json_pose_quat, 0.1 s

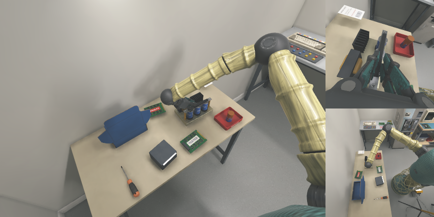R 750 -356 154, -12 -68 -72, -99 17 1, 13. Base. Camera 290 169 970, 53 -35 -77, -63 -77 -9
{"arm": {"position": [0.750, -0.356, 0.154], "rotation": [0.287, 0.599, -0.708, 0.239], "gripper": 0.013}, "base": [0.000, 0.000, 0.000]}

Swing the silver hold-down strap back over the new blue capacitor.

{"arm": {"position": [0.750, -0.356, 0.153], "rotation": [0.293, 0.596, -0.707, 0.242], "gripper": 0.000}}
